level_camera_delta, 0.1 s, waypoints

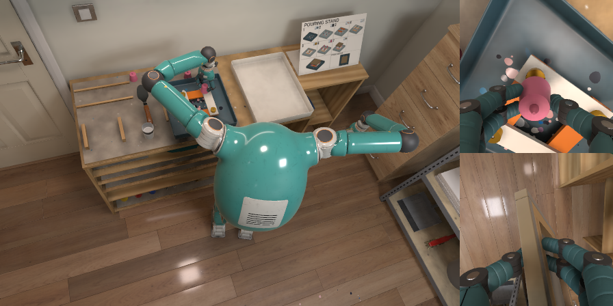R 838 1490 885, 0 100 1, -24 -1 97, 8, tips 0 -13 144, 12 13 145, -12 11 146. L 45 1371 1082, 0 100 -1, 77 -1 -63, 28, tips 0 22 145, 12 -23 146, -12 -23 146. Base. Camera 1476, 11 88 46, 99 -13 0

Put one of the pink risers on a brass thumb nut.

R501500500500499499492t500519491i500483493m500486494 L510505510500500500486t500485495i500512496m500513496 B500500500
